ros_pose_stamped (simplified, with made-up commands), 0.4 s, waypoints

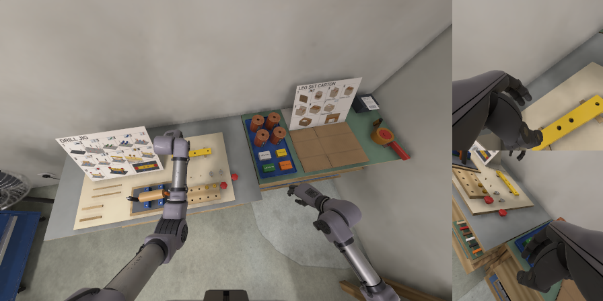R 310 -321 188, 0 0 -100, 82 57 0, 22, tips 15 29 124, 22 66 126, 5 65 125, -11 40 66, -27 38 60. L 586 244 199, 0 0 -100, -99 -17 0, 54, tips 15 -12 124, 24 -81 125, 5 -82 125, -11 -40 66, -27 -38 60. Base. Head 0 66. Camera 220 0 928, 41 0 -91, 0 -100 0
right_pose: {position: {x: 0.3099, y: -0.3206, z: 0.1877}, orientation: {x: 0.462, y: 0.887, z: -0.001, w: 0.000}}
right_gripper: {position: 0.0218}
right_thumb: {thumb_x: 0.0149, thumb_y: 0.0287, thumb_z: 0.1241}
right_index: {index_x: 0.0221, index_y: 0.0659, index_z: 0.1255}
right_middle: {middle_x: 0.0050, middle_y: 0.0651, middle_z: 0.1253}
right_ring: {ring_x: -0.0113, ring_y: 0.0403, ring_z: 0.0661}
right_little: {little_x: -0.0271, little_y: 0.0377, little_z: 0.0595}
left_pose: {position: {x: 0.5864, y: 0.2438, z: 0.1992}, orientation: {x: -0.765, y: 0.645, z: 0.001, w: 0.000}}
left_gripper: {position: 0.0541}
left_thumb: {thumb_x: 0.0150, thumb_y: -0.0123, thumb_z: 0.1241}
left_index: {index_x: 0.0236, index_y: -0.0814, index_z: 0.1253}
left_middle: {middle_x: 0.0050, middle_y: -0.0816, middle_z: 0.1250}
left_ring: {ring_x: -0.0113, ring_y: -0.0399, ring_z: 0.0660}
left_little: {little_x: -0.0271, little_y: -0.0379, little_z: 0.0596}
base: {forward: 0.0000, left: 0.0000, turn_left: 0.000}
head: {pan: 0.000, tilt: 1.149}

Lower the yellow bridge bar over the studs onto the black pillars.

right_pose: {position: {x: 0.3099, y: -0.3195, z: 0.1876}, orientation: {x: 0.462, y: 0.887, z: -0.001, w: 0.000}}
right_gripper: {position: 0.0214}
right_thumb: {thumb_x: 0.0150, thumb_y: 0.0294, thumb_z: 0.1241}
right_index: {index_x: 0.0226, index_y: 0.0667, index_z: 0.1253}
right_middle: {middle_x: 0.0050, middle_y: 0.0650, middle_z: 0.1251}
right_ring: {ring_x: -0.0114, ring_y: 0.0403, ring_z: 0.0658}
right_little: {little_x: -0.0273, little_y: 0.0375, little_z: 0.0589}
left_pose: {position: {x: 0.5864, y: 0.2449, z: 0.1995}, orientation: {x: -0.765, y: 0.645, z: 0.001, w: 0.001}}
left_gripper: {position: 0.0544}
left_thumb: {thumb_x: 0.0151, thumb_y: -0.0123, thumb_z: 0.1241}
left_index: {index_x: 0.0238, index_y: -0.0817, index_z: 0.1253}
left_middle: {middle_x: 0.0050, middle_y: -0.0816, middle_z: 0.1249}
left_ring: {ring_x: -0.0113, ring_y: -0.0399, ring_z: 0.0661}
left_little: {little_x: -0.0272, little_y: -0.0380, little_z: 0.0591}
base: {forward: 0.0109, left: -0.0291, turn_left: 0.000}
